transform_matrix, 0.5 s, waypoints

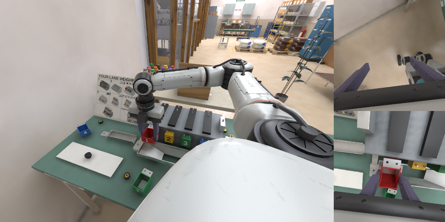R 410 -347 930, 0 0 -100, -95 -31 0, 51. L 321 335 1090, 0 0 -100, 0 -100 0, 128. Base. Head -55 37. Camera 120 -71 1372, 46 -65 -60, -82 -58 0
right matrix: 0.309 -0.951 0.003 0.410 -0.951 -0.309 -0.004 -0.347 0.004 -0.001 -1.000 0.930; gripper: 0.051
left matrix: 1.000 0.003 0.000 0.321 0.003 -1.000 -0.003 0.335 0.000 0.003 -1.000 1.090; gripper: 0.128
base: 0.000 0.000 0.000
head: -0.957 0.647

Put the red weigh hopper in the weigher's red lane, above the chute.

right matrix: 0.308 -0.951 0.002 0.409 -0.951 -0.308 -0.004 -0.348 0.004 -0.001 -1.000 0.921; gripper: 0.047
head: -0.956 0.648
